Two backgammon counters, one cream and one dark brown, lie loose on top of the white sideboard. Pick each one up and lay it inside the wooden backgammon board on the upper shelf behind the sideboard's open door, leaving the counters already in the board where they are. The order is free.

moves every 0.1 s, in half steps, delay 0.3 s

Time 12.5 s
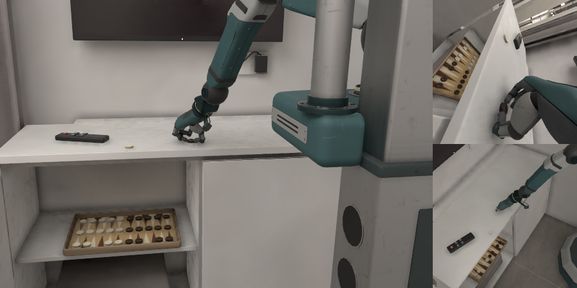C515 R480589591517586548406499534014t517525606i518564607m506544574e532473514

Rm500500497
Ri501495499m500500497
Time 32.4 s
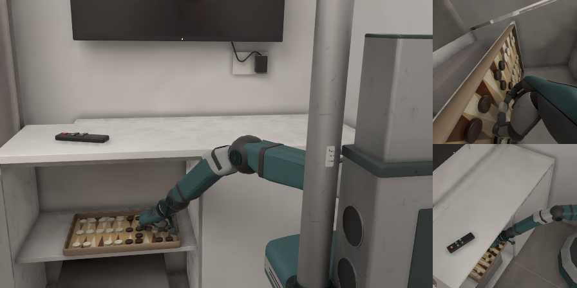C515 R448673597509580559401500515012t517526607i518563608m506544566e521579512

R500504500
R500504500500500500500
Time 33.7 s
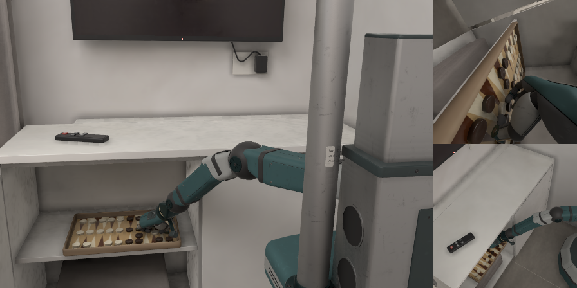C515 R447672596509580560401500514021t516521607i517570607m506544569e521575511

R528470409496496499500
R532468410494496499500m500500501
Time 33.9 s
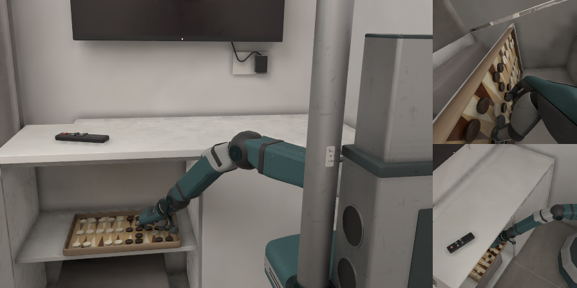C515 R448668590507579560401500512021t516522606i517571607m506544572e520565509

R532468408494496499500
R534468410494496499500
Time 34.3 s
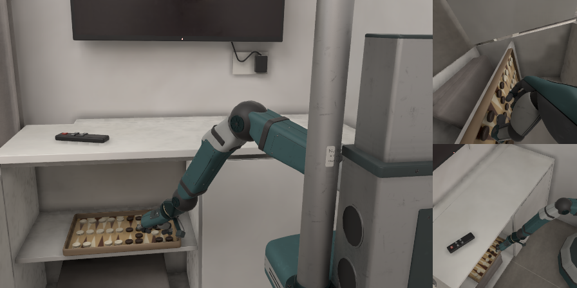C515 R455661568504581558400500508021t516522606i517571607m506544574e521546502

R524478437496496499500
R515486457
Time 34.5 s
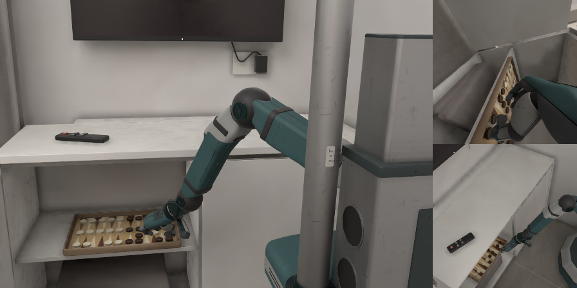C515 R458658560504582557400500507021t516522606i517571607m506544574e522538498

R509492475
R502496489498500499500
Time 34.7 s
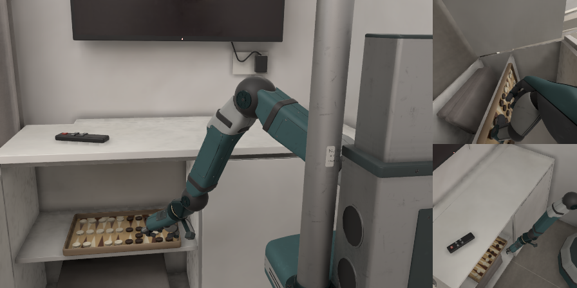C515 R461655551503583556400500505021t516522606i517571607m506544574e524533495

hold
R500500500
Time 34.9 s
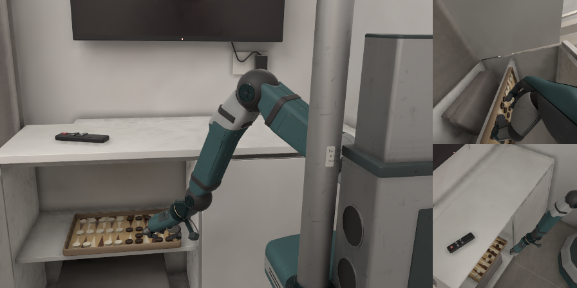C515 R462654548502583556400500504021t516522606i517571607m506544574e524532493

hold
hold
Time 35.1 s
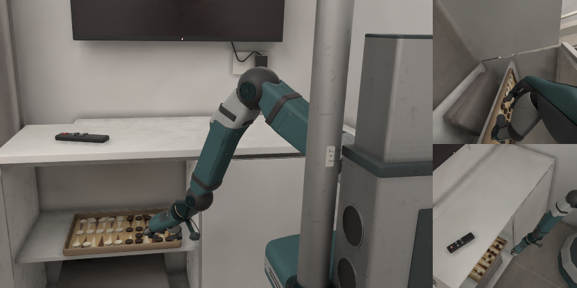C515 R462654547503584555400500504021t516522606i517571607m506544574e524531493

hold
hold
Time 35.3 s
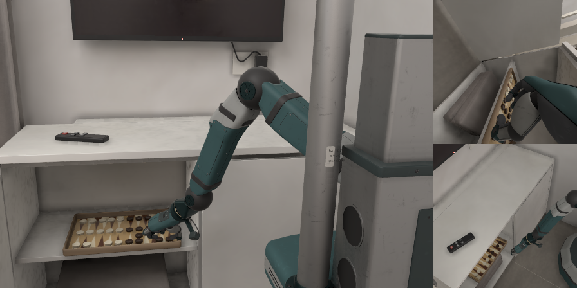C515 R462654547503584555400500504021t516522606i517571607m506544574e524531493

hold
hold
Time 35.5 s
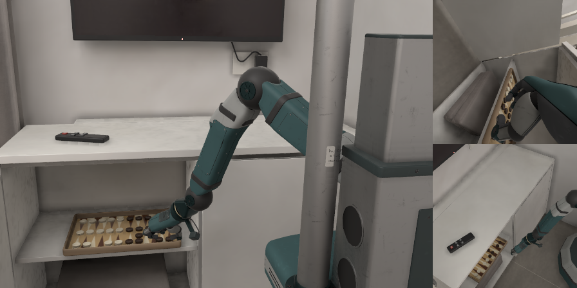C515 R462654547503584555400500504021t516522606i517571607m506544574e524531493

hold
hold
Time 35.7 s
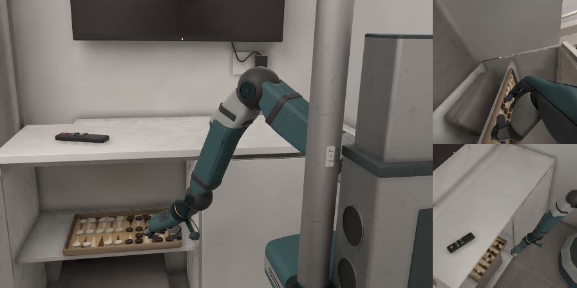C515 R462654547503584555400500504021t516522606i517571607m506544574e524531493

hold
hold
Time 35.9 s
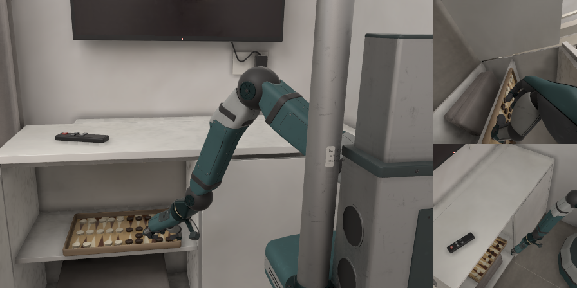C515 R462654547503584555400500504021t516522606i517571607m506544574e524531493

done
